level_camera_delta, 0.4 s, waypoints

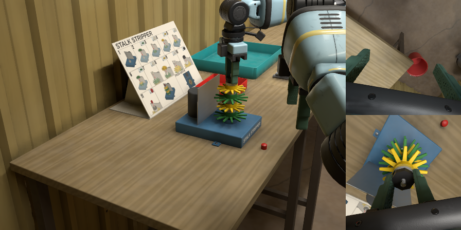R 176 435 1197, 1 100 0, 27 0 -96, 33. L 245 342 740, 0 100 0, -11 0 -99, 110. Base. Camera 629, -1 42 91, 100 2 0

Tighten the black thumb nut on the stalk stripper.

R500500500500568501490 L500500500 B500500500
